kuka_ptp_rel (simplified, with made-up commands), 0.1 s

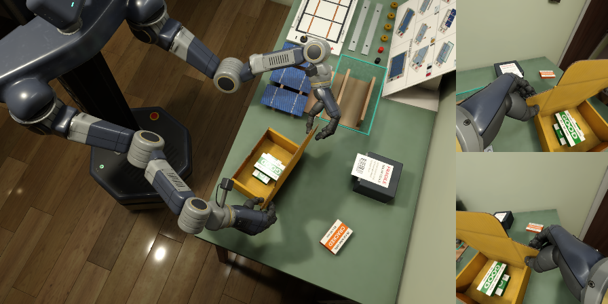R joints -22 78 43 47 0 -79 4, 712 18 949, -6 70 -71, 99 10 1, 13, tips 15 33 125, 21 60 126, 4 62 126, -12 60 122, -28 63 109. L joints 17 71 17 51 33 -92 3, 688 284 948, 8 -70 -71, -100 -9 -1, 15, tips 15 -32 124, 21 -62 125, 4 -61 125, -13 -62 122, -28 -63 109. Torso joints 417. Base. Camera 804 -241 1967, -25 28 -93, 76 65 -1

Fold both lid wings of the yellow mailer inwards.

R: GRIP(3.8)
R: SET_thumb({thumb_x 0.0, thumb_y 2.6, thumb_z 0.0})
R: SET_index({index_x 0.0, index_y -2.1, index_z 0.1})
R: SET_middle({middle_x 0.0, middle_y -1.7, middle_z 0.0})
R: SET_ring({ring_x 0.0, ring_y -2.2, ring_z 0.0})
R: SET_little({little_x -0.1, little_y -1.8, little_z 0.0})
L: GRIP(7.8)
L: SET_thumb({thumb_x 0.1, thumb_y -2.3, thumb_z 0.0})
L: SET_index({index_x 0.0, index_y 2.4, index_z 0.0})
L: SET_middle({middle_x 0.0, middle_y 1.7, middle_z 0.0})
L: SET_ring({ring_x 0.0, ring_y 1.8, ring_z 0.0})
L: SET_little({little_x -0.1, little_y 1.8, little_z 0.0})
